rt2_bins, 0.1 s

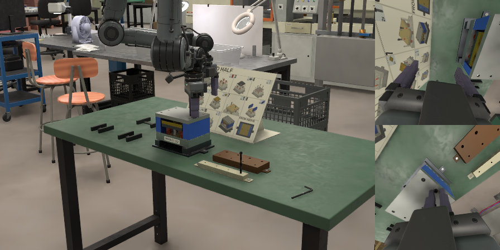R 191 26 147, 0 0 -100, -10 -99 0, 15. L 300 201 170, 0 0 -100, -94 -34 0, 94. Base. Camera -389 -1604 622, 31 91 -29, 94 -33 -2

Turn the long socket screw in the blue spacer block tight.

0 136 128 128 128 128 128 218 128 128 128 128 128 128 1 128 128 128
